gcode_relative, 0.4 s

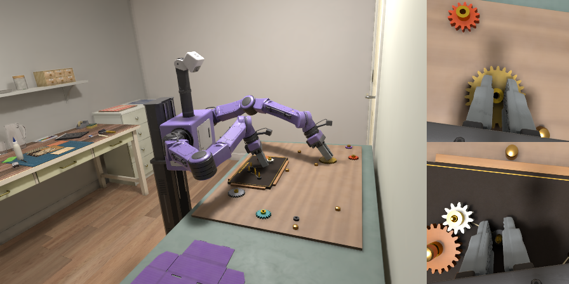R 456 -118 840, 39 6 -92, 15 -99 0, 17. L 740 -11 836, 55 -13 -83, -23 -97 0, 17. Base. Camera 650 -1317 1356, -32 89 -31, 95 31 -11

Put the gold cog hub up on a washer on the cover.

T1 G91 G1 X0.0 Y0.0 Z16.9 A0.0 B0.0 C0.0 S27.2
T2 G91 G1 X-0.9 Y-0.1 Z13.7 A0.0 B0.0 C0.0 S0.0
